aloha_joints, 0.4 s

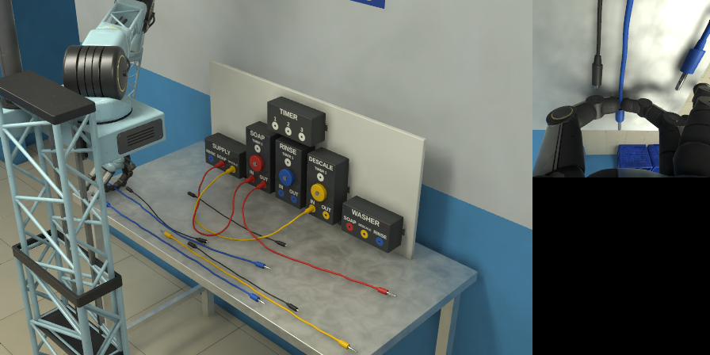R joints -42 84 15 87 -44 10 -97, 410 545 5, -7 13 -99, -100 -6 7, 0, tips 0 -15 157, 30 118 162, 0 9 160, -30 118 163. Torso joints 908. Camera -898 -1564 1382, 62 62 -48, 71 -71 0
[-0.729, 1.461, 0.268, 1.521, -0.760, 0.175, -1.689, 0.00, 0.000, -0.015, 0.157, 0.030, 0.118, 0.162, 0.000, 0.009, 0.160, -0.030, 0.118, 0.163, 0.908]

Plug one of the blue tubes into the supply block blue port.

[-0.719, 1.394, 0.278, 1.581, -0.758, 0.185, -1.681, 0.00, 0.000, -0.009, 0.155, 0.030, 0.106, 0.171, 0.000, 0.000, 0.155, -0.030, 0.105, 0.171, 0.907]
